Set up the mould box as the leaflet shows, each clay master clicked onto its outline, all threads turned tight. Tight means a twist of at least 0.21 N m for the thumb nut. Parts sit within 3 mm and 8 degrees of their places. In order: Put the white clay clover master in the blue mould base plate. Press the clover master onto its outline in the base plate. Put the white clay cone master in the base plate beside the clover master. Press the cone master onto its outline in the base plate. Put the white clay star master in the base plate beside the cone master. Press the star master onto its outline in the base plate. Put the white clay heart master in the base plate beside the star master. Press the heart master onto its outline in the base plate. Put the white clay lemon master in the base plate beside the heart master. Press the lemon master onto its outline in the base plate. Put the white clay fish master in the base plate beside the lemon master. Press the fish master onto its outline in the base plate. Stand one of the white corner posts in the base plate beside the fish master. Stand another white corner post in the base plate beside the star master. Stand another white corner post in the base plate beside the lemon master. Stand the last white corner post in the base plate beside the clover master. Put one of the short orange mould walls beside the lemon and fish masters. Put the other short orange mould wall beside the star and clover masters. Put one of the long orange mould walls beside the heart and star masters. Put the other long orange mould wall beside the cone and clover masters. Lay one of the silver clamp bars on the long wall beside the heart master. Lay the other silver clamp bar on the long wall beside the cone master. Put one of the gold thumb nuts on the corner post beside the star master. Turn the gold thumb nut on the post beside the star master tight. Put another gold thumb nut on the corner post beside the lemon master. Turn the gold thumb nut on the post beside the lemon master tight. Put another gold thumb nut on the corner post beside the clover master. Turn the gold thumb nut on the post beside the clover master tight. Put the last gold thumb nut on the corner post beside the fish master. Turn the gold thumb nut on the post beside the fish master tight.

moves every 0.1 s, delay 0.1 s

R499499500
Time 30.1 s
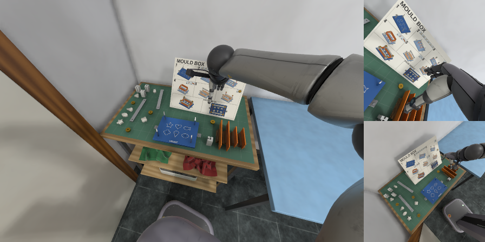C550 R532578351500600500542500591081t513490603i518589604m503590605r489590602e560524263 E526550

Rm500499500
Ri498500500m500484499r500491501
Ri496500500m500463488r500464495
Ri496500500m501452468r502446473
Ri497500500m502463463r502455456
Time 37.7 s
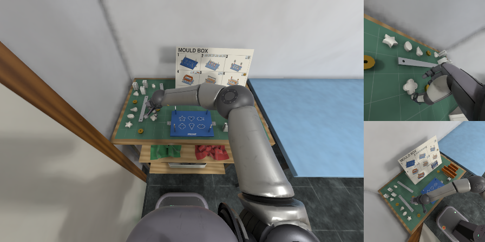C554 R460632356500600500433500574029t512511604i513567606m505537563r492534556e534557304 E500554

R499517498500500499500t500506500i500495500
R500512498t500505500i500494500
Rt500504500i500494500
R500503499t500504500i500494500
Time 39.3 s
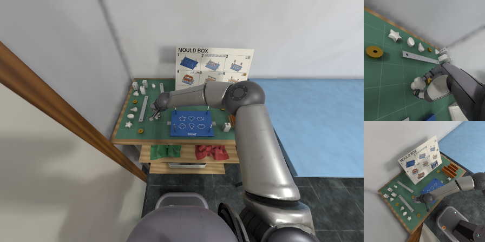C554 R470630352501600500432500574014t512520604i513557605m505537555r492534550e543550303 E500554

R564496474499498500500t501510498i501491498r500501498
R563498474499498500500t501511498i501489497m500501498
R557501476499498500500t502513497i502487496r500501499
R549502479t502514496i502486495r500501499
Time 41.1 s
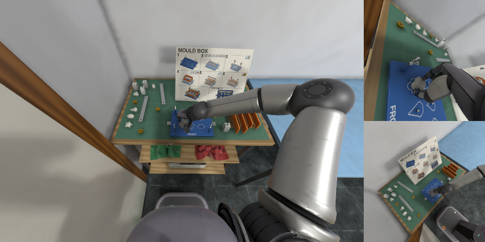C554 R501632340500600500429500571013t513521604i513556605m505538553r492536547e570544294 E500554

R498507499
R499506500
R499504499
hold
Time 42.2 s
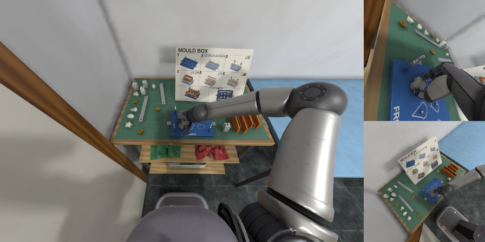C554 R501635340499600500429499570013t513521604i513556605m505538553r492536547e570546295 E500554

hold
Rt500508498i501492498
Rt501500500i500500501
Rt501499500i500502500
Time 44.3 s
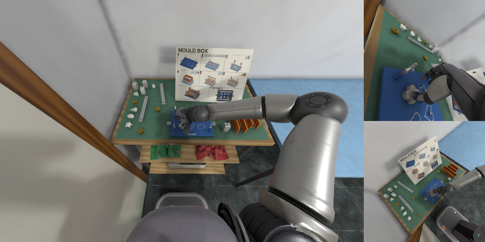C554 R497631343489599511430484569024t513514604i513564605m505537562r492534555e577553294 E500554

R498514501
Rt500502501
hold
hold
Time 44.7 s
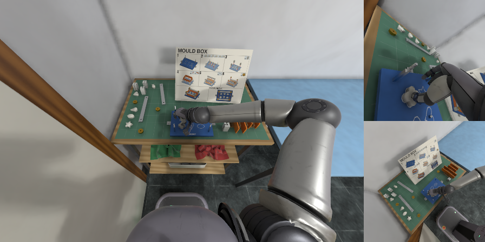C554 R496631345486598514430480569025t512513604i513564605m505537562r492534555e577557295 E500554

hold
R499505502t501502501
R499495502500500500500i500501500e504499497
R498479502497500497500t502502501
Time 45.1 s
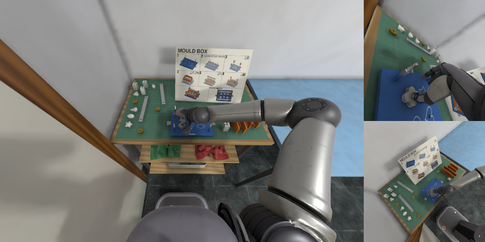C554 R496631344486598513430481569025t512513604i513564605m505537562r492534555e577556295 E500554

R497463502494500494500e476444492
R498454502492500491500t501500500e464431489
R499455502491501490500t500499500e469443488
R499464502492501492500e481466490
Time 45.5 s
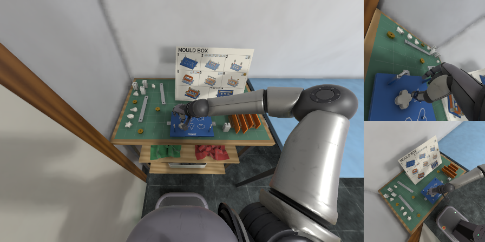C554 R496621344493600507429490570024t513515605i513565605m505537562r492534555e570539291 E500554

R499474501494500494500
R498484499496500496500
hold
hold
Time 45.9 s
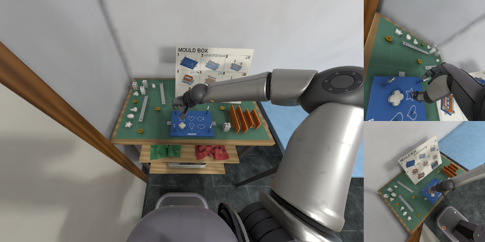C554 R496614344499600501429499570024t513514605i513565605m505537562r492534555e567535290 E500554

R499498500
hold
hold
hold
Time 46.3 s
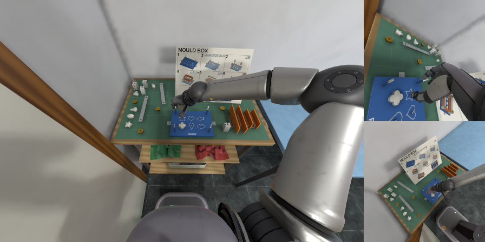C554 R496613344500600500429500570024t513514605i513565605m505537562r492534555e567535290 E500554

R499499499
R499495499e501496500
R499487499e501488500
R499477499e501480500
R499469499e502474499
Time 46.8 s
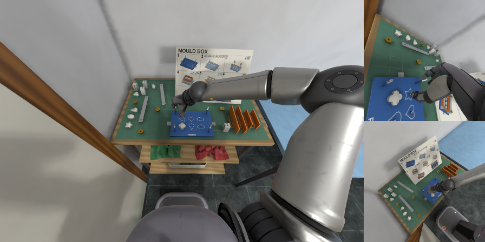C554 R496612344500600500429500570024t513514605i513565605m505537562r492534555e568535290 E500554

R499467499e501472499
R499468499e501472499
R499471500e500473500
R499472500e500473500
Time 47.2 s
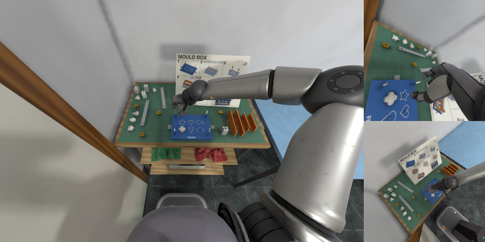C554 R496611344500600500429500570024t513514605i513565605m505537562r492534555e568536289 E500554

R500474500e499473501
R499480499e498474502
Re498483502
R499495499
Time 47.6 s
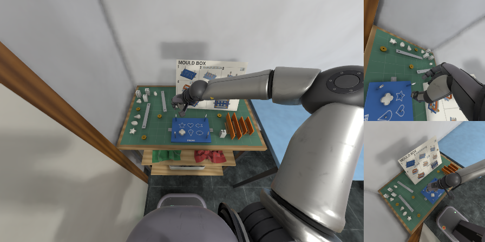C554 R496612344500600500429500570024t513514605i513565605m505537562r492534555e568535290 E500554

hold
hold
hold
B504499507
B511498522
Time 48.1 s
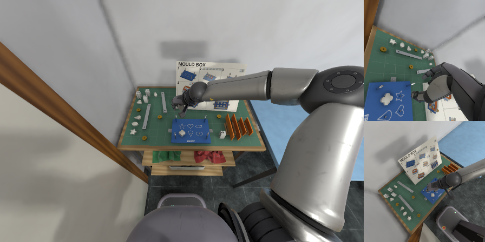C554 R496613344500600500429500570024t513514605i513565605m505537562r492534555e567535291 E500554

B521497539
B529497553
B534497562
B536496566
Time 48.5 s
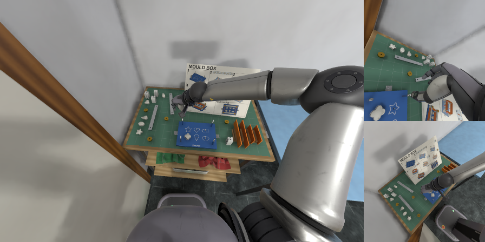C554 R496613344500600500429500570024t513514605i513565605m505537562r492534555e566535294 E500554

B534496564
B530497556
B524498544
R498498497500500500500 B515498529
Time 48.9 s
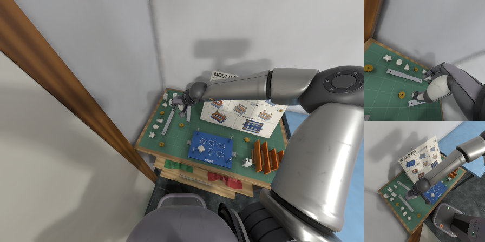C554 R496613344500600500429500570024t513514605i513565605m505537562r492534555e566535291 E500554

hold
hold
hold
hold
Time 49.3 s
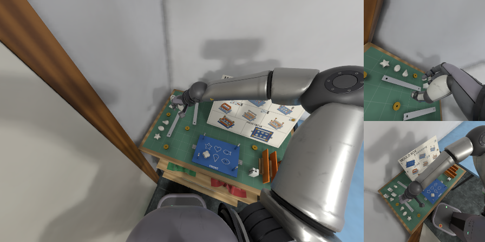C554 R496612344500600500429500570024t513514605i513565605m505537562r492534555e568535290 E500554

hold
hold
hold
hold
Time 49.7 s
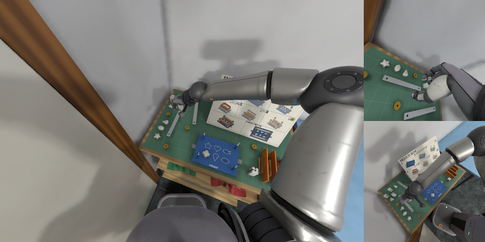C554 R496613344500600500429500570024t513514605i513565605m505537562r492534555e568535290 E500554

R491499506500507500500
R481499514500515500500
R467500524500526500500
R456501532500535500500
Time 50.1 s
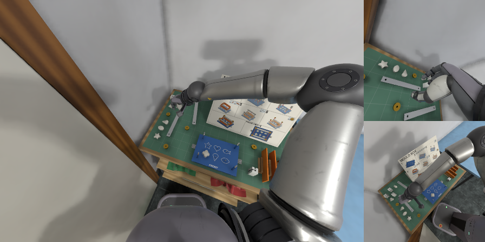C554 R494613346500600500433500574024t513514605i513565605m505537562r492534555e564534291 E500554

R450509537501540500500
R450520537501540500500
R460538528501531500500
R472554518501521500500
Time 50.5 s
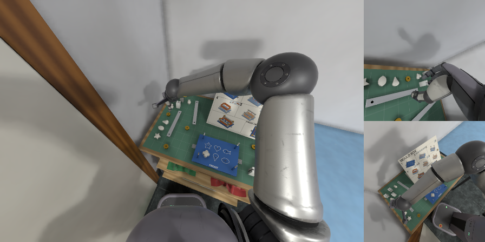C554 R479616358500600499471501596024t513514605i513565605m505537562r492534555e535536296 E500554

R485565509501512500500
R494569504
R498563501
R499553499e489536509
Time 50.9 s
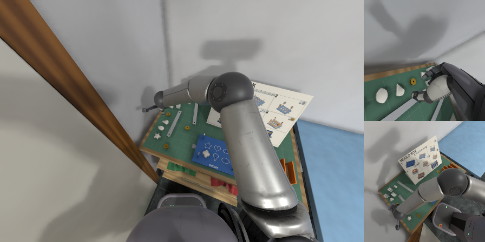C554 R474636361500600499485501599024t513514605i513565605m505537562r492534555e524549300 E500554

R499538499e496527506
R500525499e499520505
R500514499
R500508499
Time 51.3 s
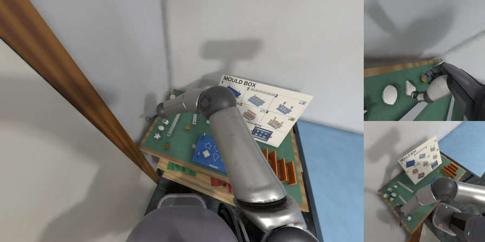C554 R474648361500600499485501599024t513514605i513565605m505537562r492534555e523555302 E500554

hold
R500502499
hold
hold
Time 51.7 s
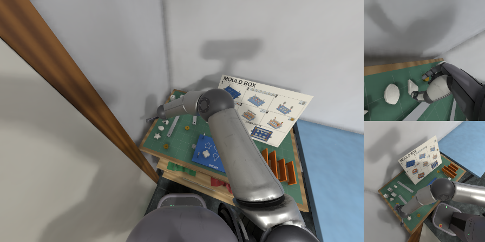C554 R474650361500600500485500599024t513514605i513565605m505537562r492534555e522557302 E500554

hold
R501508499
R503517499t499505500i500496500
R503521499501500500500t499506500i500495500
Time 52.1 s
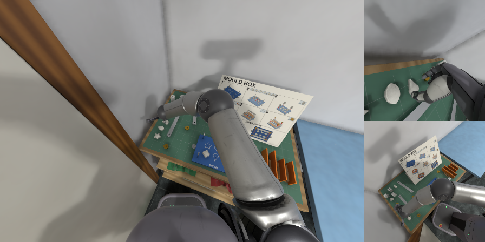C554 R474652361500600500485500599023t513515605i513564605m505537562r492534555e522559303 E500554

R502520499i500495500
R501513499t500506499i500495500
R500508499t500506500i500495500
Ri500495500
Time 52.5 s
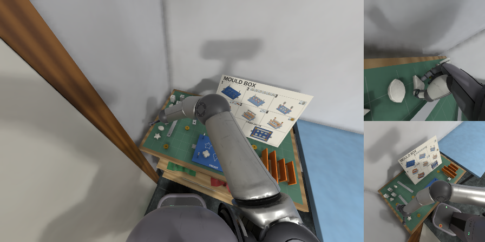C554 R475658361500600500485500599013t513522605i513558605m505537562r492534555e521562303 E500554

Rt500502500i500497500
Rt501505498i501494498
Rt501512496i502488496m500500497r500500498
Rt501517495i502483495
Rt501516495i502485495r500500497
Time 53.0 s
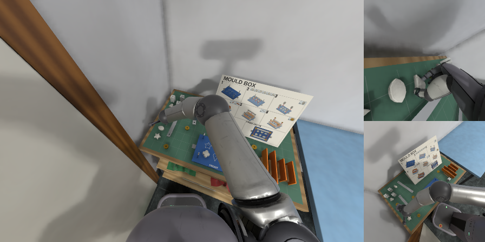C554 R475658361500600500485500599011t513523604i513556605m505537561r492534554e521563303 E500554

R500497499t501516495i502484495m500500497
R501487498500499500500r500500498
R506476495500497500500m500500497r500500498
R519468485500489500500
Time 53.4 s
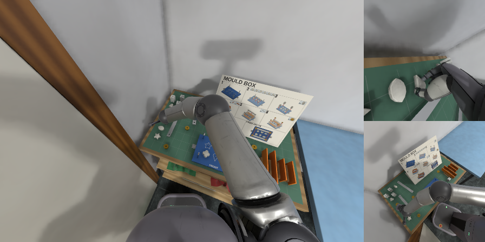C554 R475656361500600500485500599010t513524604i513556605m506537557r492534552e522560303 E500554

R535468472500480500500m500500497r500500498
R548477461500472500500
R556486453499468500500m500500498r500501498e580474495
R558494449499466500500
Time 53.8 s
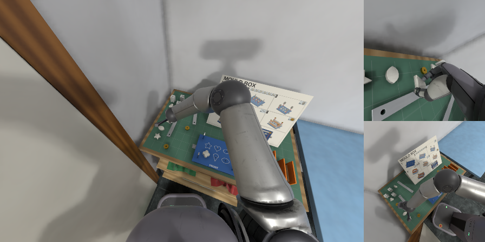C554 R486648353501600501465499594010t513524604i513556605m506537554r492534550e539547302 E500554

R559497449499465500500m500501499r500501498
R559498449500464500500
R559499449500464500500
R559500449500464500500
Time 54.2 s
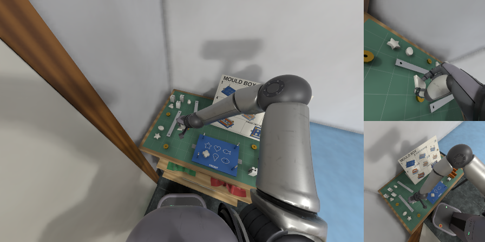C554 R505647338500600501433500574010t513524604i513556605m506538553r492535548e565545296 E500554

R559500449499464500500r500501499
R559500449499464500500
R560501449499464500500
R559502450500465500500
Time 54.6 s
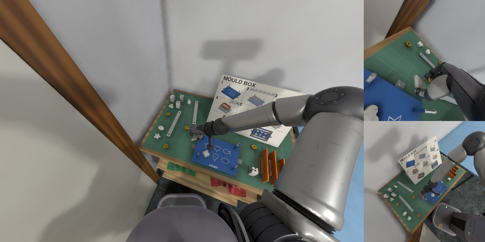C554 R523646323500600501410499543010t513524604i513556605m506538553r492536547e584545285 E500554

R557503452500466500500e532498464
R550506459499470499500e523500472
R540509467499476499500e516502481
R527511479499484499500e510505490
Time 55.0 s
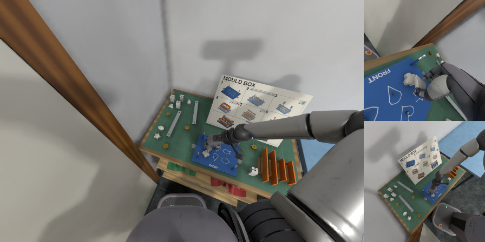C554 R540648309499600501400499509010t513524604i513556605m506538553r492536547e593545275 E500554

R515511489e505506497
R507509495e502506501
R502506498
R500504499
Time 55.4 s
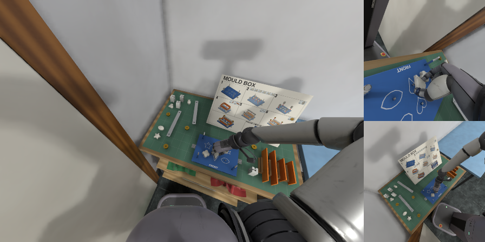C554 R546651305499600500400499499010t513524604i513556605m506538553r492536547e594547274 E500554

hold
hold
hold
hold
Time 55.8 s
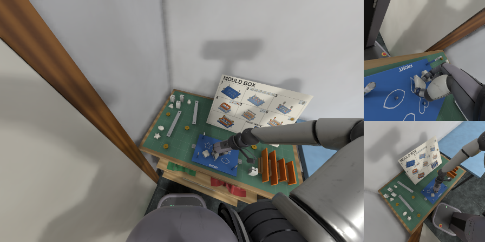C554 R546652305500600500400500499010t513524604i513556605m506538553r492536547e594547274 E500554

R500501500499501500500
R500502500498502500500
R500504500
R500506500
R499507500
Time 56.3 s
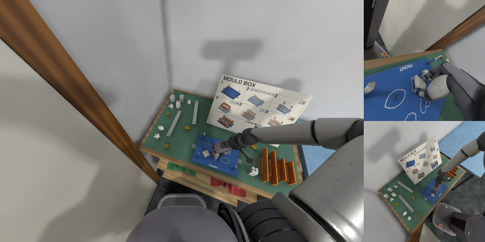C554 R546653305500600499400500500010t513524604i513556605m506538553r492536547e594548275 E500554

R499506500
R499504500
R499502500
hold
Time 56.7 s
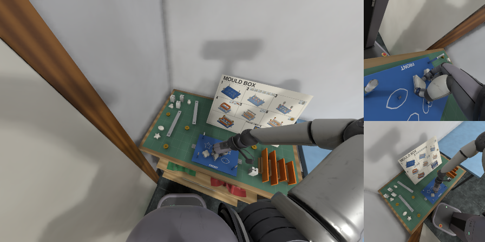C554 R546655305499600498400499500010t513524604i513556605m506538553r492536547e594550276 E500554

hold
Rt501512497i502488497
Rt500504499i500496499
Rt500499500i500501500
Rt500498500i500502500
Rt500497500i500503500
Rt500496500i500504500
Ri500503500
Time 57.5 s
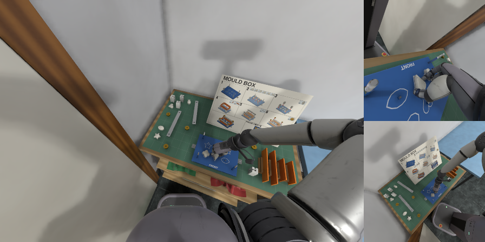C554 R546655305500600498400500500016t513520604i513560605m506538553r492536547e594550276 E500554

Rt500497500m500499503r500499503
Rt500498500m500499506r500499504
Rt500498500m500498506r500500505
R499498500i500501500m500500505r500499505
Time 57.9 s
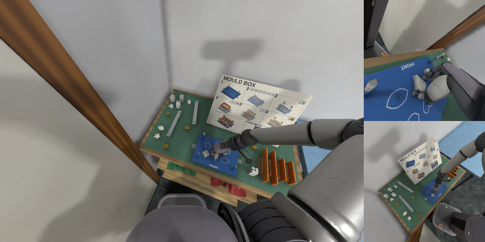C554 R546655305500600498400500500019t512517604i513561605m506536558r492535550e594550276 E500554

R498491499500500502500m500500504r500499504
R495484499501500504500r500499503
R488484498501500511500r500499502
R482489497502500517500
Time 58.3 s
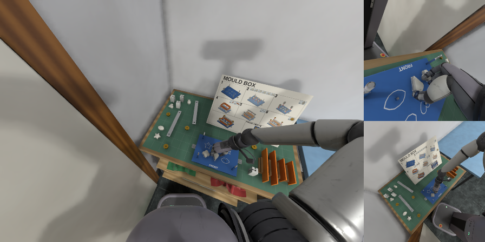C554 R545651305495600499400495500020t512517604i513562605m506536562r492534555e596549273 E500554

R483498497502500517500
R488506498501500512500
R493511499501500507500
R496513499
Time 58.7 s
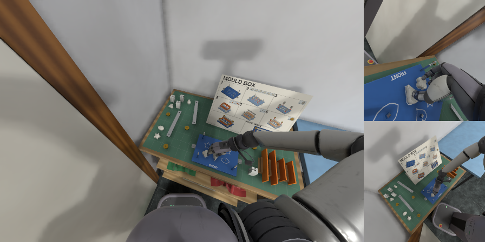C554 R540651305481598500402481500022t513515604i513562605m506536562r492533555e600556270 E500554

R497514500
hold
R498514500t500504501
Rt500505501
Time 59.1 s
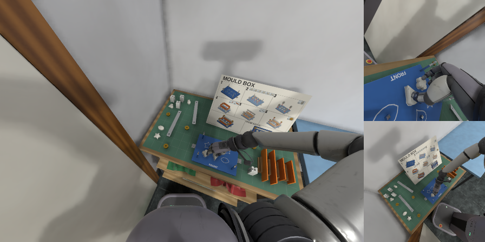C554 R540651306481598501402481500023t513514604i513562605m506536562r492533555e600557271 E500554

hold
Rt499505501
Rt499505501
Rt499506501
R498512499
R497503499
R494493500t498504501i500501500
